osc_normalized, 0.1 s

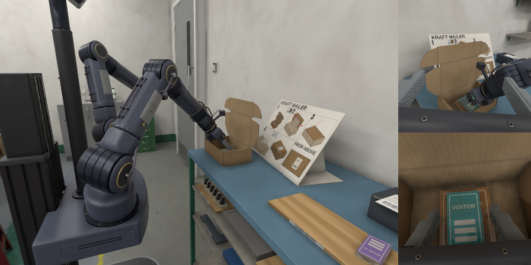R 583 124 57, 64 0 -77, 0 -100 0, 70. L 411 318 302, 76 -64 -7, -64 -77 -2, 110. Base. Camera 104 -805 406, 33 91 -26, 94 -35 0

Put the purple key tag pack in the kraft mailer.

[-0.001, -0.029, 0.112, -0.001, 0.000, 0.012, -0.28, 0.000, 0.000, 0.000, 0.000, 0.000, 0.000, -1.00, 0.000, 0.000, 0.000]
